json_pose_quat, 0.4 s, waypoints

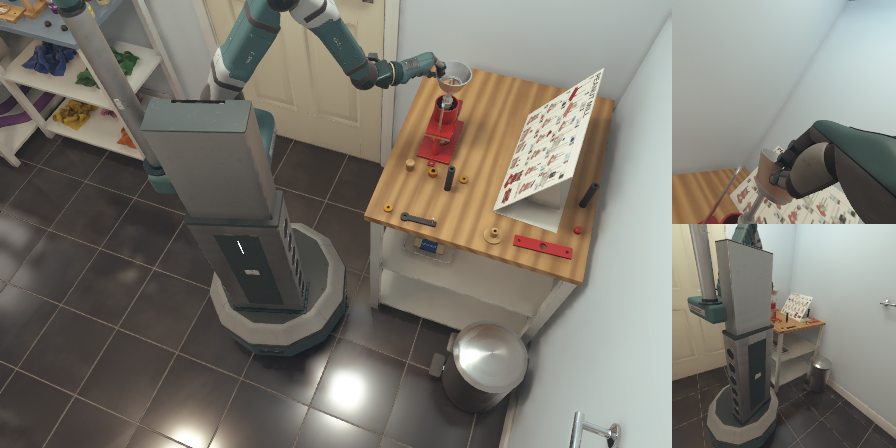R 279 -560 1060, 33 -58 -74, 10 -76 64, 0, tips 17 40 124, 21 53 125, 5 50 124. Base. Camera -856 -416 2125, 50 9 -86, 7 -100 -6
{"arm": {"position": [0.279, -0.560, 1.060], "rotation": [0.331, 0.927, 0.103, 0.143], "gripper": 0.000, "thumb": [0.017, 0.040, 0.124], "index": [0.021, 0.053, 0.125], "middle": [0.005, 0.050, 0.124]}, "base": [0.000, 0.000, 0.000]}

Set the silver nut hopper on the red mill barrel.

{"arm": {"position": [0.279, -0.559, 1.013], "rotation": [0.333, 0.926, 0.102, 0.144], "thumb": [0.016, 0.067, 0.110], "index": [0.020, 0.037, 0.118], "middle": [0.005, 0.041, 0.119]}, "base": [0.000, 0.000, 0.001]}
